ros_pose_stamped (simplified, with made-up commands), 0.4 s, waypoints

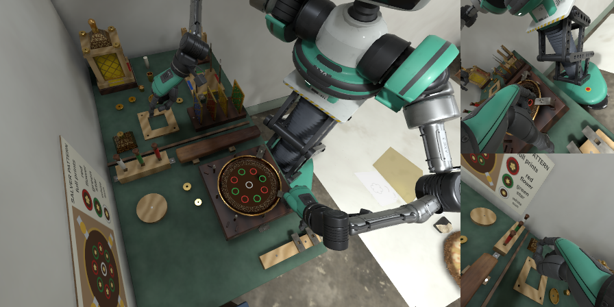R 499 -295 191, -1 -1 -100, 93 -37 0, 0, tips 33 78 95, 28 110 121, 5 40 64, -10 37 58, -22 37 54. L 431 210 134, 0 0 -100, 55 83 0, 67, tips 15 11 123, 15 -100 126, 6 -44 74, -10 -40 66, -22 -39 59. Base. Camera 755 188 805, -40 -31 -86, -71 70 8
right_pose: {position: {x: 0.4988, y: -0.2950, z: 0.1915}, orientation: {x: 0.828, y: 0.561, z: -0.004, w: 0.000}}
right_gripper: {position: 0.0000}
right_thumb: {thumb_x: 0.0328, thumb_y: 0.0776, thumb_z: 0.0947}
right_index: {index_x: 0.0285, index_y: 0.1102, index_z: 0.1214}
right_middle: {middle_x: 0.0052, middle_y: 0.0403, middle_z: 0.0638}
right_ring: {ring_x: -0.0098, ring_y: 0.0374, ring_z: 0.0583}
right_little: {little_x: -0.0222, little_y: 0.0372, little_z: 0.0543}
left_pose: {position: {x: 0.4314, y: 0.2104, z: 0.1341}, orientation: {x: 0.289, y: 0.957, z: -0.001, w: 0.001}}
left_gripper: {position: 0.0673}
left_thumb: {thumb_x: 0.0147, thumb_y: 0.0107, thumb_z: 0.1235}
left_index: {index_x: 0.0153, index_y: -0.0996, index_z: 0.1256}
left_middle: {middle_x: 0.0064, middle_y: -0.0437, middle_z: 0.0741}
left_ring: {ring_x: -0.0100, ring_y: -0.0398, ring_z: 0.0661}
left_little: {little_x: -0.0216, little_y: -0.0389, little_z: 0.0594}
base: {forward: 0.0000, left: 0.0000, turn_left: 0.000}

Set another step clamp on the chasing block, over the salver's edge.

right_pose: {position: {x: 0.4989, y: -0.2952, z: 0.1912}, orientation: {x: 0.828, y: 0.561, z: -0.005, w: 0.001}}
right_gripper: {position: 0.0005}
right_thumb: {thumb_x: 0.0327, thumb_y: 0.0770, thumb_z: 0.0953}
right_index: {index_x: 0.0289, index_y: 0.1103, index_z: 0.1214}
right_middle: {middle_x: 0.0052, middle_y: 0.0400, middle_z: 0.0634}
right_ring: {ring_x: -0.0099, ring_y: 0.0375, ring_z: 0.0582}
right_little: {little_x: -0.0220, little_y: 0.0376, little_z: 0.0547}
left_pose: {position: {x: 0.4643, y: 0.2800, z: 0.0898}, orientation: {x: 0.200, y: 0.980, z: -0.003, w: 0.001}}
left_gripper: {position: 0.0676}
left_thumb: {thumb_x: 0.0147, thumb_y: 0.0109, thumb_z: 0.1236}
left_index: {index_x: 0.0154, index_y: -0.1033, index_z: 0.1246}
left_middle: {middle_x: 0.0064, middle_y: -0.0438, middle_z: 0.0737}
left_ring: {ring_x: -0.0101, ring_y: -0.0397, ring_z: 0.0660}
left_little: {little_x: -0.0213, little_y: -0.0389, little_z: 0.0595}
base: {forward: 0.0000, left: 0.0002, turn_left: 0.000}
